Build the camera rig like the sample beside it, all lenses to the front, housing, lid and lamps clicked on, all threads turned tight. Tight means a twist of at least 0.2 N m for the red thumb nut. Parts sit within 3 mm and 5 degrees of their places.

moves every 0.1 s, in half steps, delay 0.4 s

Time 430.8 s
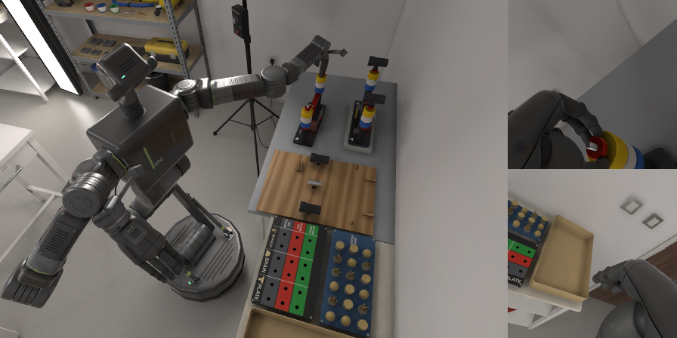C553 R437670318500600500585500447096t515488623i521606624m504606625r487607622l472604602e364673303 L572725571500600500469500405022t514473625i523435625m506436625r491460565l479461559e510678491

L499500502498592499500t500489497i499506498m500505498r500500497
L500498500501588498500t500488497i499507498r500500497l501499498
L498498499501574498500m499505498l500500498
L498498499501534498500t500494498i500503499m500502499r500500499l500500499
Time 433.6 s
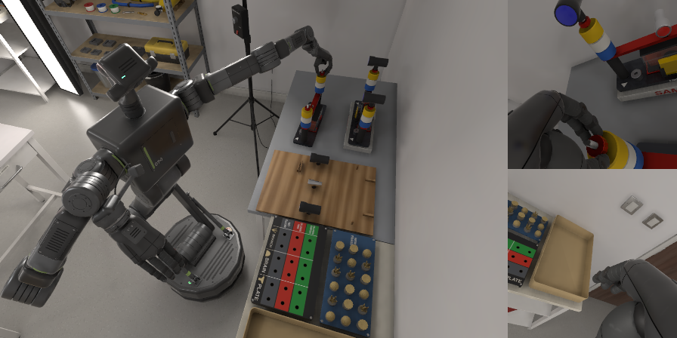C553 R437670318500600500585500447096t515488623i521606624m504606625r487607622l472604602e364673303 L572725571500600499403499477018t517470624i524435625m506438625r491460561l479461556e503663508

L501500498502424501500
L497500501502436501500t499497500i500502500m500502500r499500504l500500503
L498498499500460500500t499496500i500503500m500504500
L498500499500486500500t499500500i500503500
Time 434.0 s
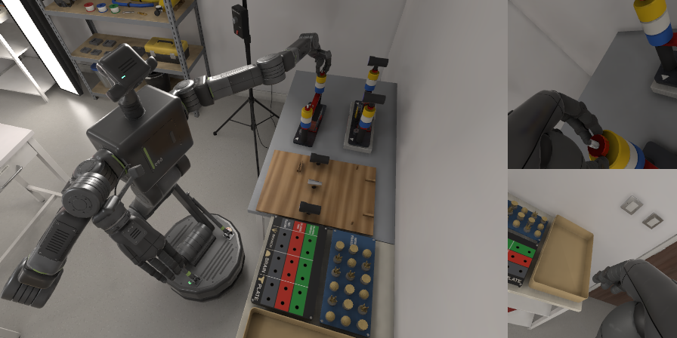C553 R437670318500600500585500447096t515488623i521606624m504606625r487607622l472604602e364673303 L572725571500600499430499429023t515472624i524433625m506435625r491460562l479461557e508668494

L497500501500520500500i500504501m500502501e501482498
L499500502500548500500t501496499i500499500m500501500
L498500499500570500500t501488497i499502499m500503498r500500498l500500498
L498500499500582500500t502481495i499506498m500506497r500500497
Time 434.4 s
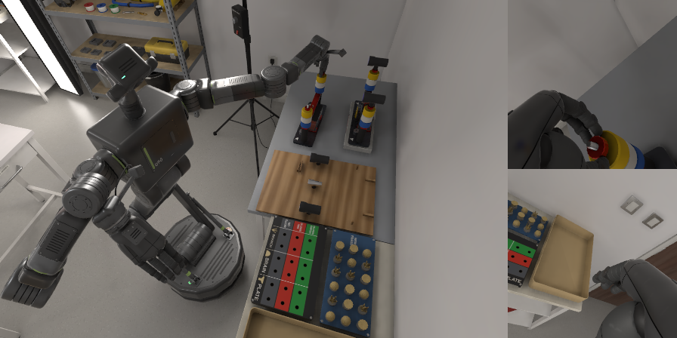C553 R437670318500600500585500447096t515488623i521606624m504606625r487607622l472604602e364673303 L572725571500600500468500405022t515472624i524434625m506436625r490460565l479461559e510678491

L497498501501588498500t501481494i499509497m500508496l501500497e480436555
L499498502501590498500r500500497
L500498500501584498500t500482494i499510497r500500497l501499498
L500498500500572500500m499508497l501499498
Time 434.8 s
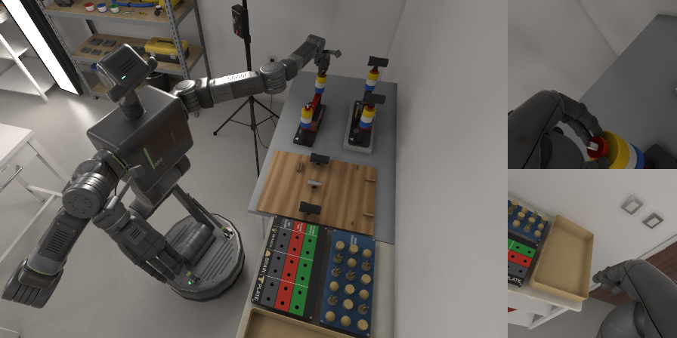C553 R437670318500600500585500447096t515488623i521606624m504606625r487607622l472604602e364673303 L572725571499600499443499418019t515471624i523435625m506438625r490460566l478461559e509672491

L498498499500546500500r500500497l500500498
Ll500500498
L498498499r500499497l500500498
hold
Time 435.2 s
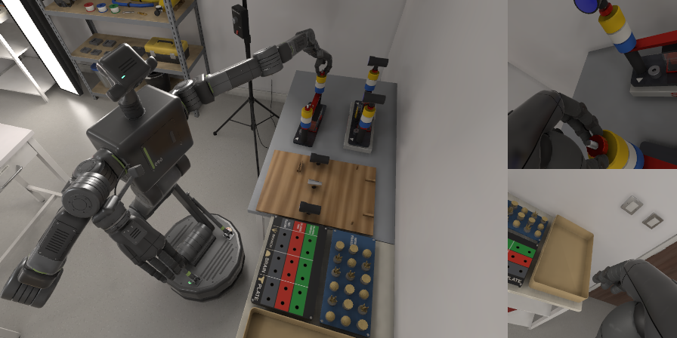C553 R437670318500600500585500447096t515488623i521606624m504606625r487607622l472604602e364673303 L572725571500600500406500466017t516469624i524436625m507438624r490460562l479460556e504663504

Lt500485496i499508498m500506498l500500498
L498498499500480500500t500494498i499503499m500503499l500500499e505490480
L498498499500456500500t500501500i500499500m500499500r500501501l500500501
L498498499502432501500t500501500i500499500
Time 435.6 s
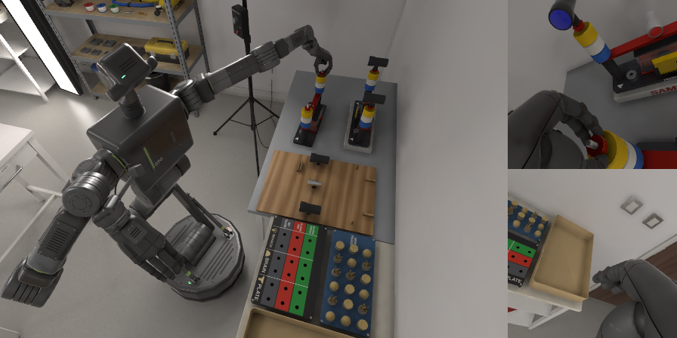C553 R437670318500600500585500447096t515488623i521606624m504606625r487607622l472604602e364673303 L572725571499600500401499486017t516469624i524436625m506439624r490460559l478460553e502664511

L499498497502416501500t501501500i500498500m500498500
L500498496502412501500t501502500i500498500m500497500
L501498498500410500500t501502500i500498500
L501498498500420500500
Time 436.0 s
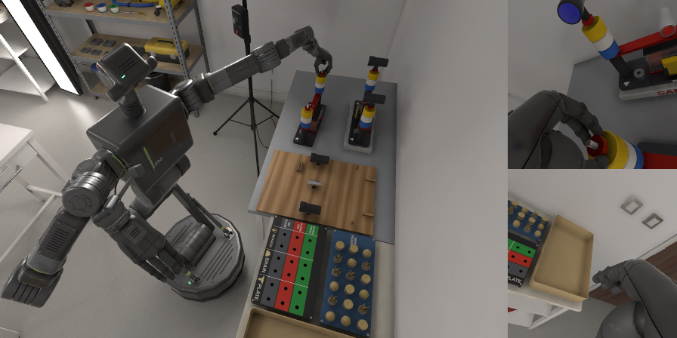C553 R437670318500600500585500447096t515488623i521606624m504606625r487607622l472604602e364673303 L572725571500600499404499472018t515470624i524435625m506438625r490459558l478460552e503662506

L500500500502432501500t500499500r500500505l501501504
L497498501502452501500t500496500i500503500m501503500r500500507l501501506
L497498501500476500500t500500501m501503501
L497500501498510499500t501500500i500503500
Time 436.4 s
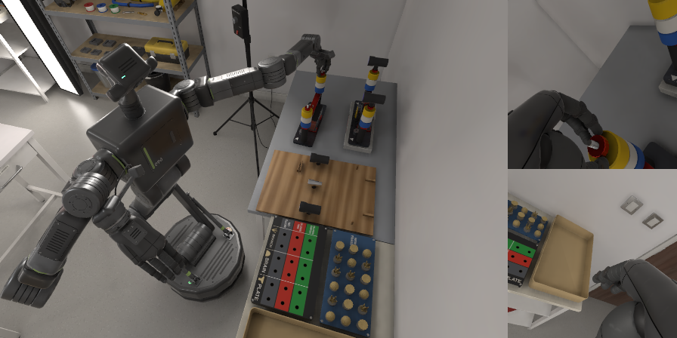C553 R437670318500600500585500447096t515488623i521606624m504606625r487607622l472604602e364673303 L572725571500600499438499421024t515473624i524433625m506435625r490460559l478460553e509671492

L497500501500540500500i500503501
L498500499501564498500t501493498i499501500m500502499
L498500499501578498500t501485496i499504498m499505497r500500498l500500498
L498500499500588500500t501479494i499507497m499508496r500500497
